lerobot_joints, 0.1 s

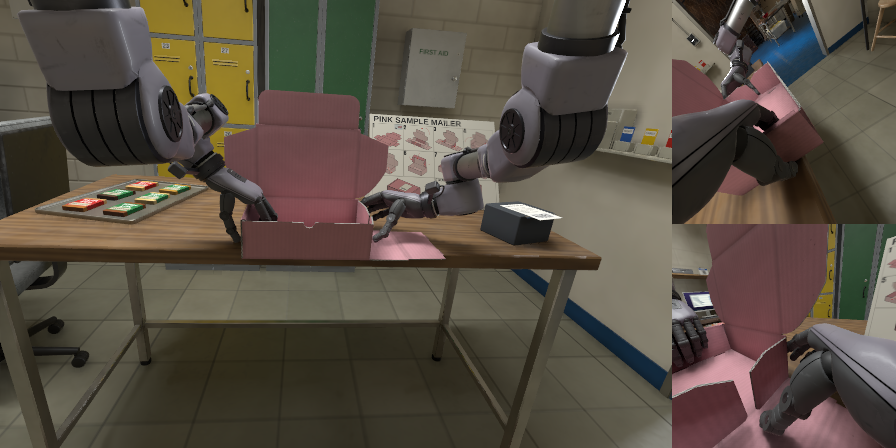R joints 13 11 62 84 -62 -48, 489 -148 830, -9 74 -67, 89 37 28, 88, tips 15 -3 123, 25 100 125, 5 100 125, -16 100 121, -39 97 106. L joints 6 -6 87 35 -92 -88, 406 117 828, 0 -6 -100, 0 100 -6, 42, tips 15 -29 125, 24 -86 126, 5 -87 125, -14 -80 122, -33 -73 109. Torso joints 585. Base. Camera -268 18 1097, 94 -12 -33, -10 -99 6
{"right_j1.pos": 13.0, "right_j2.pos": 10.9, "right_j3.pos": 61.9, "right_j4.pos": 84.2, "right_j5.pos": -62.3, "right_j6.pos": -48.3, "right_grip.pos": 91, "right_thumb_x.pos": 15.4, "right_thumb_y.pos": -3.0, "right_thumb_z.pos": 123.0, "right_index_x.pos": 25.3, "right_index_y.pos": 99.5, "right_index_z.pos": 125.4, "right_middle_x.pos": 5.0, "right_middle_y.pos": 99.5, "right_middle_z.pos": 125.2, "right_ring_x.pos": -15.5, "right_ring_y.pos": 99.8, "right_ring_z.pos": 121.5, "right_little_x.pos": -38.7, "right_little_y.pos": 97.1, "right_little_z.pos": 105.6, "left_j1.pos": 6.2, "left_j2.pos": -5.6, "left_j3.pos": 86.9, "left_j4.pos": 34.6, "left_j5.pos": -92.4, "left_j6.pos": -87.6, "left_grip.pos": 44, "left_thumb_x.pos": 15.3, "left_thumb_y.pos": -29.4, "left_thumb_z.pos": 124.8, "left_index_x.pos": 24.0, "left_index_y.pos": -85.7, "left_index_z.pos": 125.5, "left_middle_x.pos": 5.0, "left_middle_y.pos": -87.2, "left_middle_z.pos": 125.4, "left_ring_x.pos": -13.7, "left_ring_y.pos": -80.1, "left_ring_z.pos": 121.5, "left_little_x.pos": -33.5, "left_little_y.pos": -72.8, "left_little_z.pos": 109.2, "t1.pos": 584.6, "forward.pos": 0.0, "left.pos": 0.0, "turn_left.pos": 0.0}

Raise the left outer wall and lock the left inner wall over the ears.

{"right_j1.pos": 12.4, "right_j2.pos": 11.0, "right_j3.pos": 60.8, "right_j4.pos": 85.7, "right_j5.pos": -62.1, "right_j6.pos": -51.3, "right_grip.pos": 100, "right_thumb_x.pos": 1.6, "right_thumb_y.pos": -13.8, "right_thumb_z.pos": 119.4, "right_index_x.pos": 25.3, "right_index_y.pos": 97.1, "right_index_z.pos": 126.1, "right_middle_x.pos": 5.0, "right_middle_y.pos": 99.3, "right_middle_z.pos": 125.7, "right_ring_x.pos": -15.9, "right_ring_y.pos": 99.6, "right_ring_z.pos": 121.5, "right_little_x.pos": -39.1, "right_little_y.pos": 97.0, "right_little_z.pos": 105.7, "left_j1.pos": 6.1, "left_j2.pos": -5.1, "left_j3.pos": 86.9, "left_j4.pos": 35.0, "left_j5.pos": -92.5, "left_j6.pos": -87.4, "left_grip.pos": 40, "left_thumb_x.pos": 15.3, "left_thumb_y.pos": -33.4, "left_thumb_z.pos": 124.8, "left_index_x.pos": 23.9, "left_index_y.pos": -85.9, "left_index_z.pos": 125.5, "left_middle_x.pos": 5.0, "left_middle_y.pos": -87.3, "left_middle_z.pos": 124.6, "left_ring_x.pos": -13.7, "left_ring_y.pos": -80.4, "left_ring_z.pos": 121.5, "left_little_x.pos": -33.5, "left_little_y.pos": -71.8, "left_little_z.pos": 109.2, "t1.pos": 583.9, "forward.pos": -0.1, "left.pos": 0.1, "turn_left.pos": 0.0}
